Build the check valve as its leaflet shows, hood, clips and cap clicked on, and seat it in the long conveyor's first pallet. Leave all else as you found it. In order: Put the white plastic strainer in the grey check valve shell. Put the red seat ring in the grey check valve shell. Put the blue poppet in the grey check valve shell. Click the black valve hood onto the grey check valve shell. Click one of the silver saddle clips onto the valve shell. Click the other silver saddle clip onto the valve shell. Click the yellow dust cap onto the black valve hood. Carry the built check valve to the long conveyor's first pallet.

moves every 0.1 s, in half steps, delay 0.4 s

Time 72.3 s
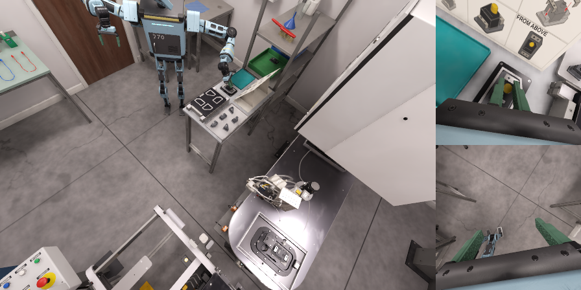C562 R317759592502596472400501496110e269715667 L573820579553582478463500407018e558746661

L500508500
L500500500
L500494500
L500490500
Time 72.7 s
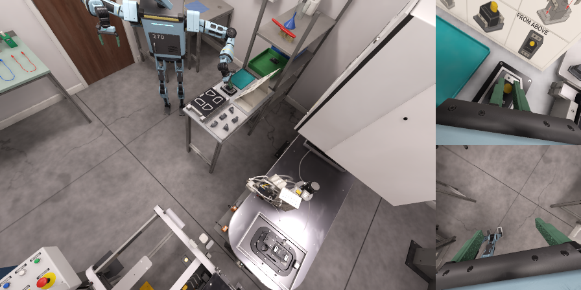C562 R317759592502596472400501496110e269715667 L573820579554581478463500407018e558747661

hold
hold
hold
hold
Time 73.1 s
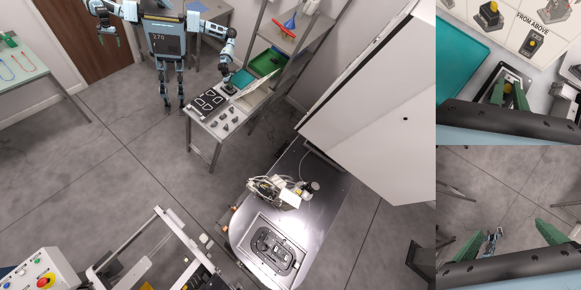C562 R317759591502596472400501496110e269715667 L573820579553582479463500407018e558746661

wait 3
L500504500
L500508500500500500510
L500508500500500500509
hold
hold
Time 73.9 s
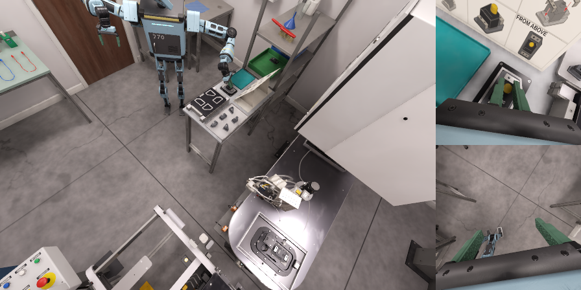C562 R317759592502596472400501496110e269715667 L573819579553582479463500407018e558746661

hold
hold
L500478500500508498500
L500458500498518496537
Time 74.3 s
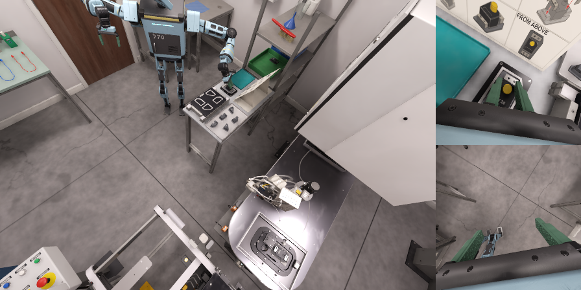C562 R317759591502596472400501496110e269715667 L573820579553582479463500407027e558746661

L502464498494536492500
L500488496493554488500
Re500498500 L500498494491564486500e500446536
L498498494489564489500
L496496494488564493500
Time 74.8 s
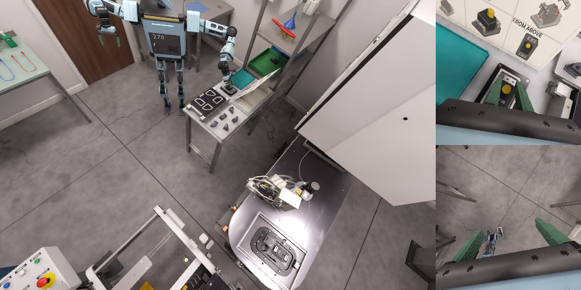C562 R317759591502596472400501496110e269715667 L573816579553581475457500410033e558742663

L494500498490564495500
L492498498492566496500
L490500501494566496500
L490500501494566498500
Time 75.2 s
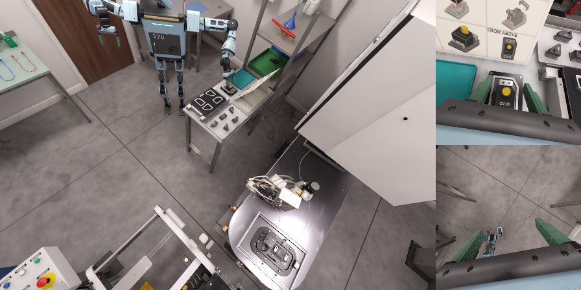C562 R317759592502596472400501496110e269715667 L573814577543574448423500436064e558731670

L490500503496564500500
L490498503498564500500
L488500505498564500500
L488502507500562502500
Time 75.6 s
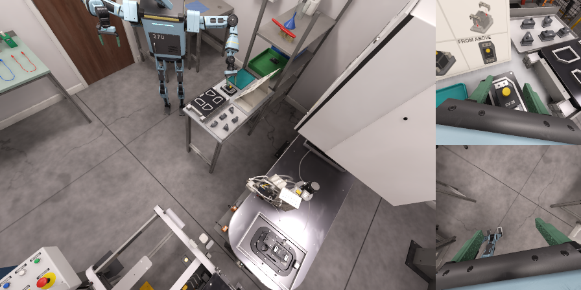C562 R317759592502596472400501496110e269715667 L571814577515569430402501480064e557724673

L490502509502560500500
L493502510504552500500
L492502508504542500500
L494502506502530500500
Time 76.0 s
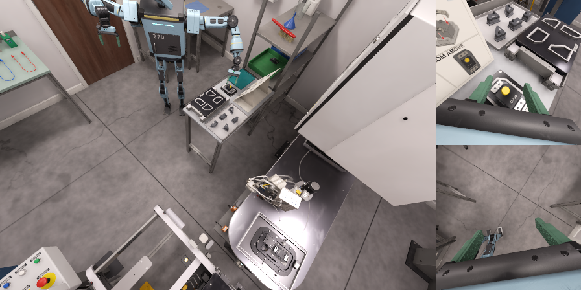C562 R317759592502596472400501496110e269715667 L569814578481568429404501527064e558725671

L496500504500518500500
hold
hold
hold
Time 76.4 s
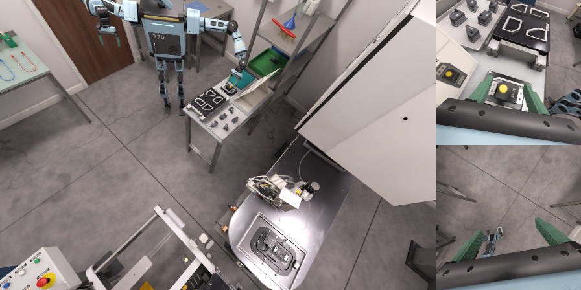C562 R317759592502596472400501496110e269715667 L568814580456569443421500562064e558734667

hold
hold
hold
hold
L498518500
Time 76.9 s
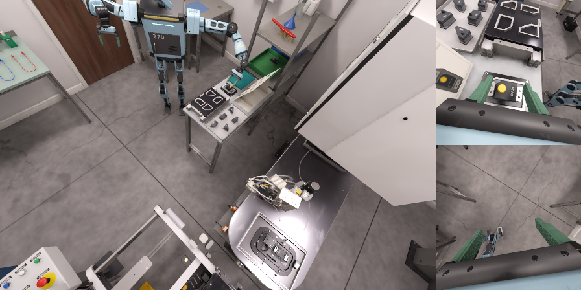C562 R317759592502596472400501496110e269715667 L567814581451569447426500568064e558737666

L498536500
L498542502
L500538500
L500528500
L500516500
L500508500
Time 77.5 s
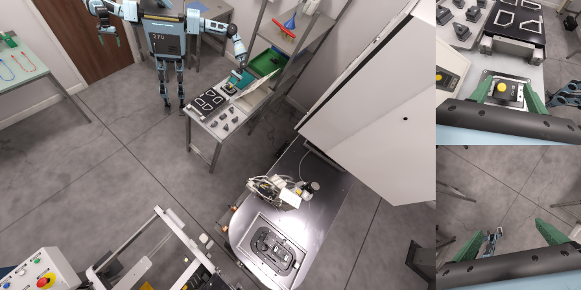C562 R317759592502596472400501496110e269715667 L567819581451569447427500568064e558740665

hold
hold
L500500500502500498460
L500500500502500498460
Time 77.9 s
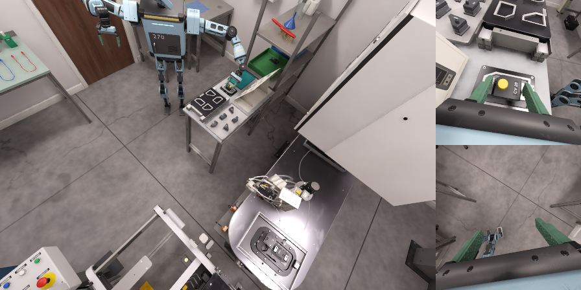C562 R317759592502596472400501496110e269715667 L567824581451569447426500568064e558744664

L500498500500500500460
L500498500500500500490
L500500500500500500490
L500500500500500500490
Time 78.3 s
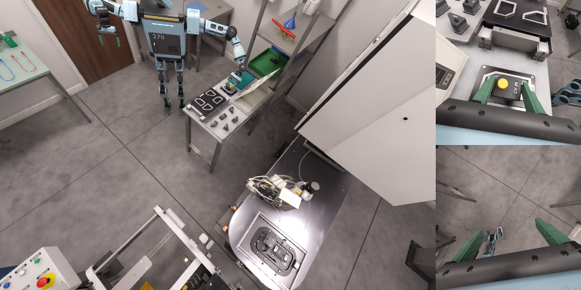C562 R317759592502596472400501496110e269715667 L567824581452570448426500568052e558744664

hold
hold
hold
hold
L500486500
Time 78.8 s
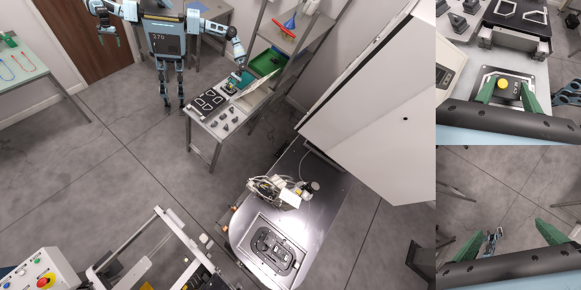C562 R317759592502596472400501496110e269715667 L567824581452570448426500568051e558744664

L500470500
L500452500
L498438498498498502500
L495420486492492504500
L493410476486488509500
L490412467481482511500
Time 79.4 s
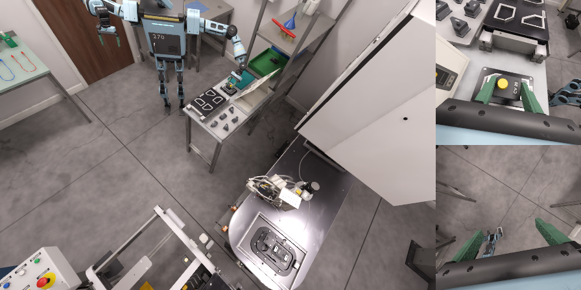C562 R317759592502596472400501496110e269715667 L567820581452570448426500568051e558742665

L490420463479478513500
L490424461479478515500
L490424461477478515500
L490428463479478513500
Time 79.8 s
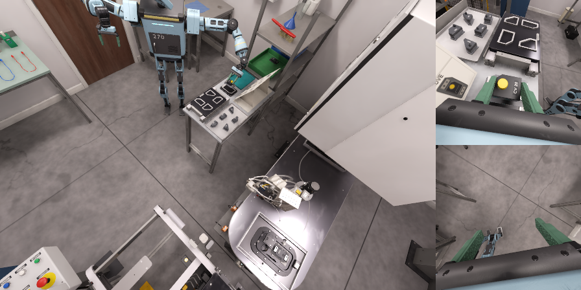C562 R317759592502596472400501496110e269715667 L566803577453564440422501562051e558730668

L492434464481480511500
L492442470482484509500
L493456478486488509500
L495470486490492507500
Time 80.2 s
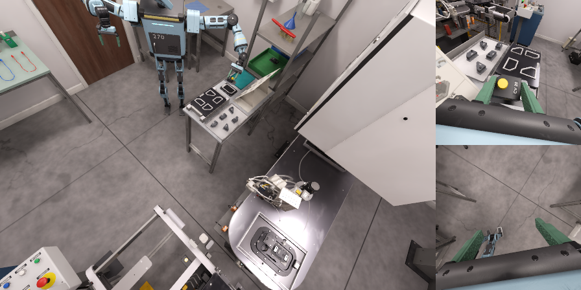C562 R317759592502596472400501496110e269715667 L564787568459548423412502548051e557723671

L499480490494494504500
L500490494
hold
hold
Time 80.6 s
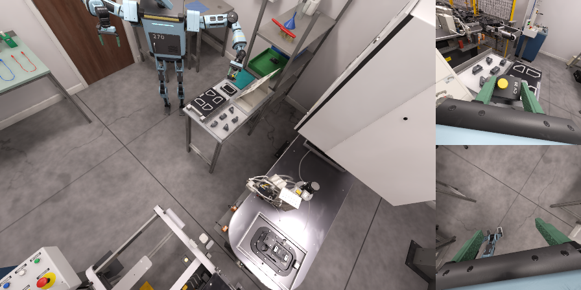C562 R317759592502596472400501496110e269715667 L562776563465537414407500538051e557721675

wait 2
L500502502506500498500
L500504502516500493500
L500504502524500491500
L502506504529498488500
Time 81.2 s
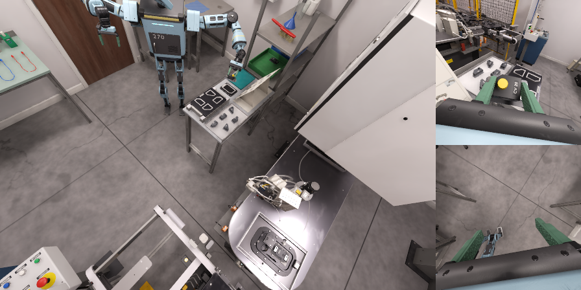C562 R317759592502596472400501496110e269715667 L562774562466535413407500536051e557721675

L502506504529498488500
L500504504529500488500
L500504504525500491500
L500504502520500493500e482456465
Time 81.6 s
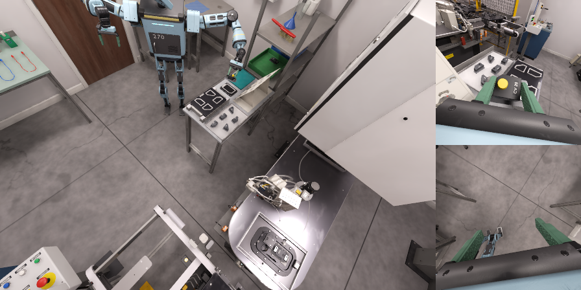C562 R317759592502596472400501496110e269715667 L562775562468543416407500536051e556717673

L500502502512500495500
L500500502508500498500
hold
hold
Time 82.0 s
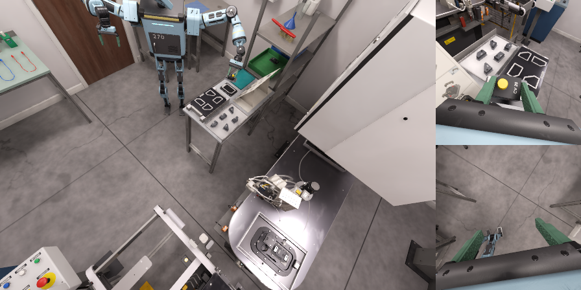C562 R317759592502596472400500496110e269715667 L562776563473564428406500535051e552705666

hold
L500500500
B502499500
B505498500
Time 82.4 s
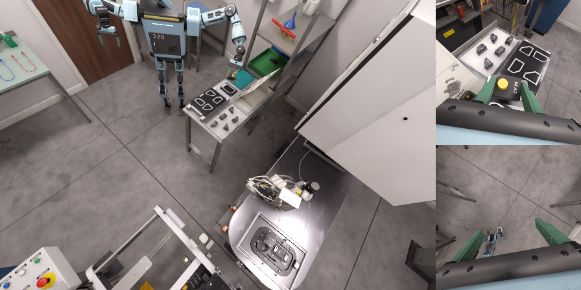C562 R317759592502596472400501496110e269715667 L562777563475570433406500535051e550701663

B508497500
B511495500
B515493500
B519492500
B522491500
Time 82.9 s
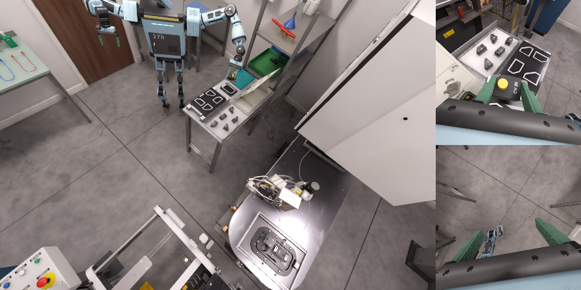C562 R317759591502596472400501496110e268715666 L562777562475569433406500535051e550701662

B525489500
B528487499
B532486499
B535485500
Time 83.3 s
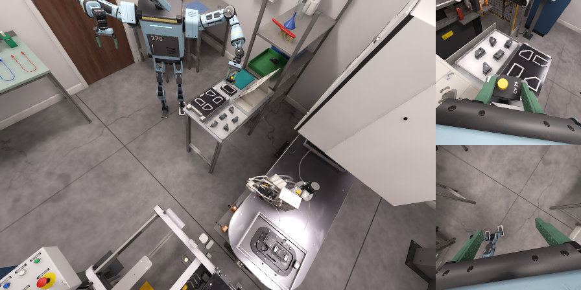C562 R314759583502596472400501496110e266715660 L559777555475569433406500535051e548701655

B538484500
B540483500
B543481499
B546480499
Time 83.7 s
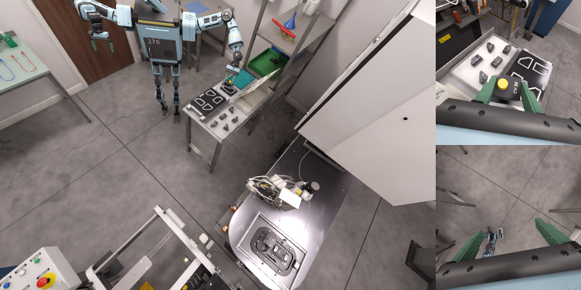C562 R309759571502596472400501496110e262715648 L554776542475569433406500535051e543701643

B548479500
B550478500
B553477499
B556476499
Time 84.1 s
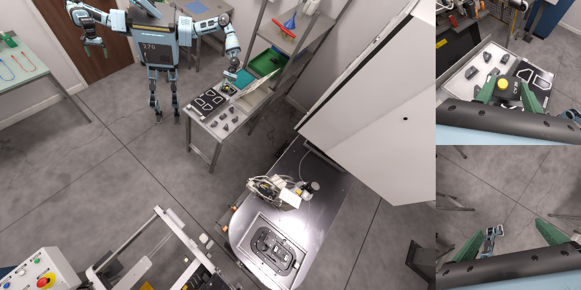C562 R302759552502596472400500496110e255715630 L547777523474569433407500536051e536701625

B557475500
B559474500
B561473499
B564472499
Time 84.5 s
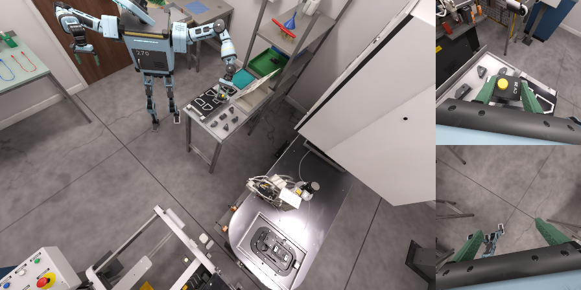C562 R294759530502596472400501496110e247715608 L539777500474569433407500536051e528701603

B565472499
B566472500
B567471500
B567470499
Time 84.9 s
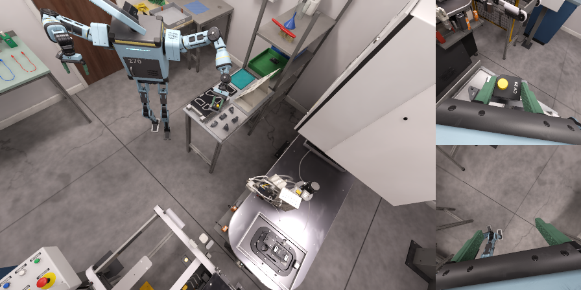C562 R283759504502596472400500496110e237715583 L528777474474569433407500536051e518701577

B569470499
B569470499
B571469500
B570469499
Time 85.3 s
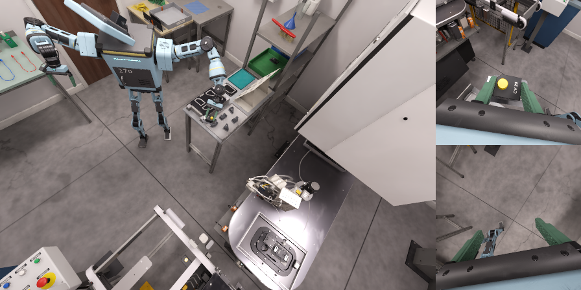C562 R272759474501596472400500496110e226715554 L517777444474569433407500536051e507701548

B571469499
B570470499
B570470500
B571469500
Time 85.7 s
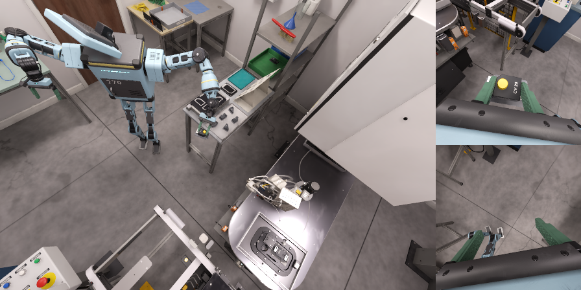C562 R260759444501596472400501497110e214715524 L505777413474569433407500536051e495701517

B570470499
B568470499
B568470499
B567471500
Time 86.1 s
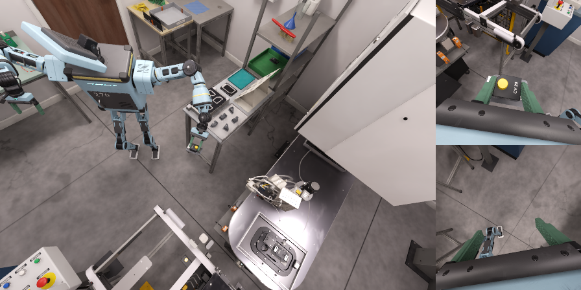C562 R248759413501596472400501497110e202715493 L493777382474569433407500536051e483701485

B566472500
B564472499
B563472499
B562473499
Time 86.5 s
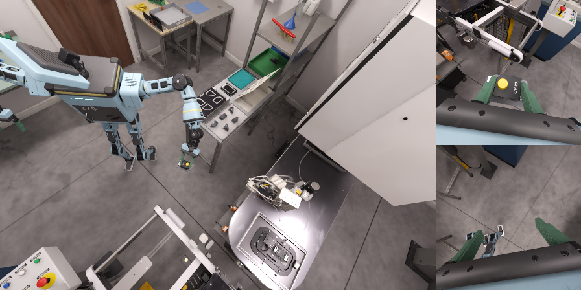C562 R238759386501596472400501497110e190715463 L482777355474570433407500537051e472701454

B560474500
B558475500
B556476499
B554477499
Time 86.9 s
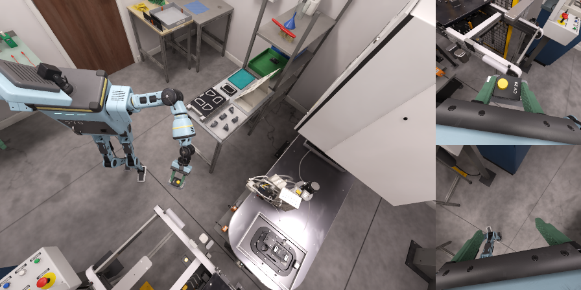C562 R225759355501596472400501497110e179715434 L470777323474569433407500537051e460701426

B551477499
B548478500
B547480500
B544481500
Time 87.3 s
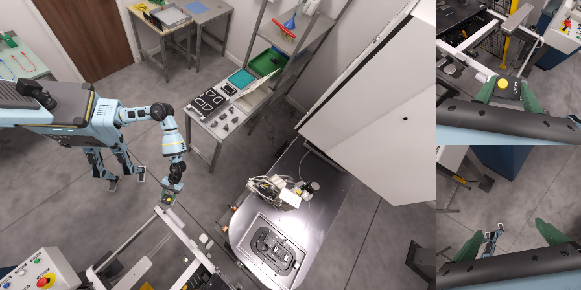C562 R215759329501596472400501498110e169715409 L460777297473570433407500537051e450701400

B541482499
B539483499
B535485500
B533486500
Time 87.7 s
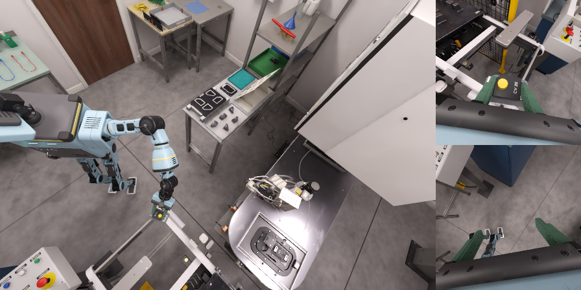C562 R206759308501596472400501498110e160715387 L451777276474570433407500537051e442701378

B529487500
B526489500
B523490500
B520491500
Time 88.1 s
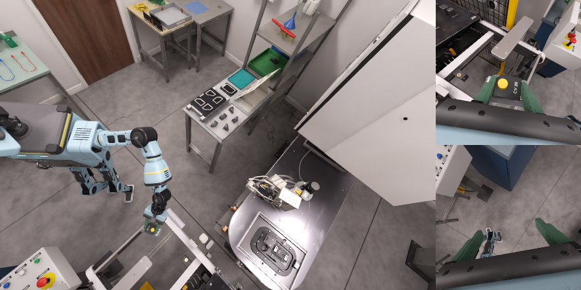C562 R200759292501596472400501498110e154715370 L444777259473570433407500537051e435701361

B516493500
B513495499
B509496499
B506497500
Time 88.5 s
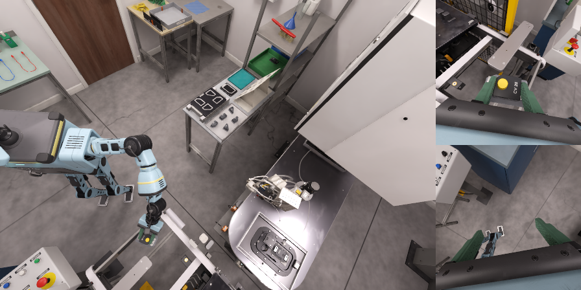C562 R196759281501596472400501498110e149715359 L440777248473570433407500537051e430701349

hold
hold
hold
hold
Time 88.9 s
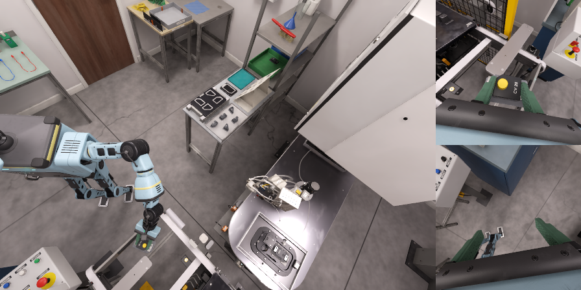C562 R194759276501596472400501498110e147715353 L438777243473570433407500537051e428701343

hold
hold
L498496494490488503500
L497492488480476505500
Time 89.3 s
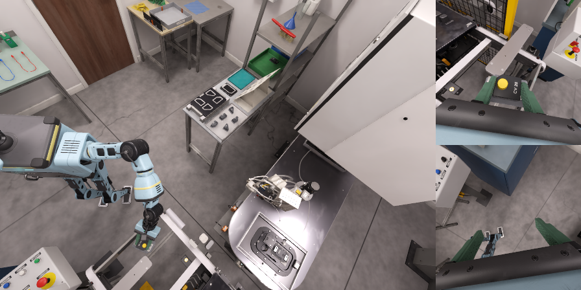C562 R194759276501596472400501498110e147715352 L438777243473569433407500537051e428701342

L497490482472464508500
L497488478466456508500
L497490478468452504500
L497490478474450501500
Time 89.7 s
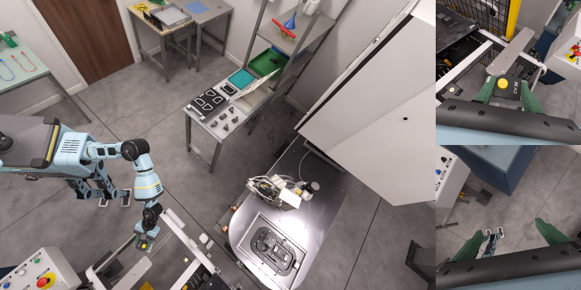C562 R193759276501596472400501498110e147715352 L438776242477566428405501531051e428702344

L497490478484444501500
L499492480494442500500e510536473
L499496484506442502500
L497500488514446507500
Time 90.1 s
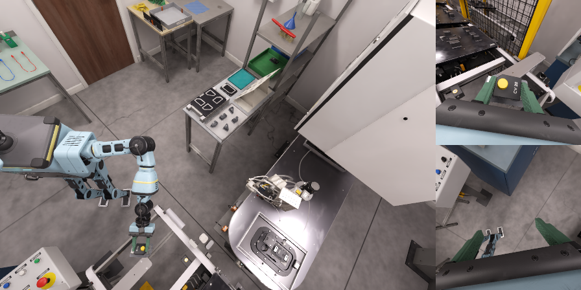C562 R193759276501596472400501498110e147715352 L437774237501547412400500499051e432711353

L498504494521454511500
L500504498523460515500e501650450
L498504498521464517500
L494502494519470515500
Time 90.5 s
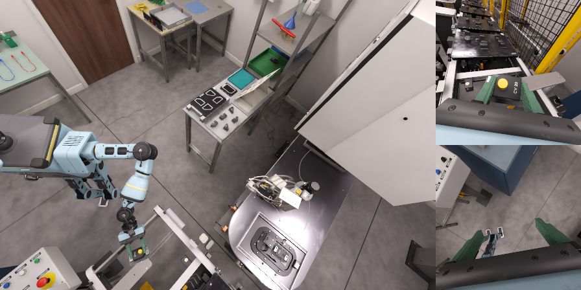C562 R193759276501596472400501498110e147715352 L436772233537546419409500458051e435721349

L494504496517474513500
L496500496513482509500
L498500498506488506500
L500498500
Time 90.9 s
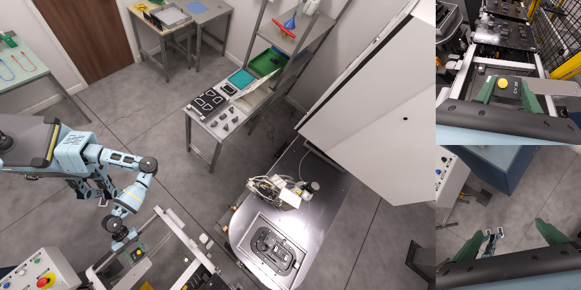C562 R194759276501596472400500498110e146715352 L435773232551562440425499434051e435748338

hold
L500498500500500500500
hold
hold
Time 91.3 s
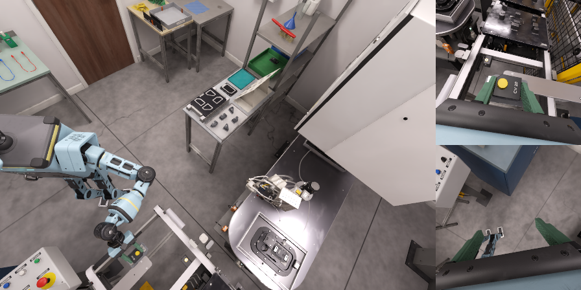C562 R193759276501596472400501498110e146715352 L435774232553570452433500426051e431758327

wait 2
B502503500
B506507500
B511511500
B514515500
B518519499
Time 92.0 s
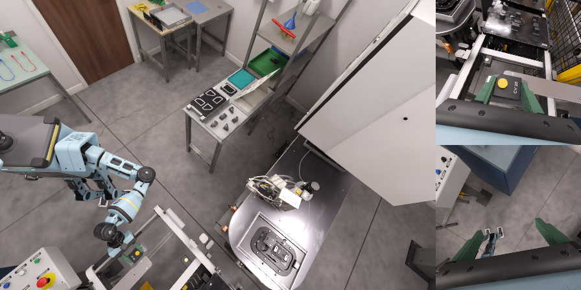C562 R193759276501596472400501498110e146715352 L435773232553570452433500425051e430758327

B521522499
B524525499
B526528500
B529531499
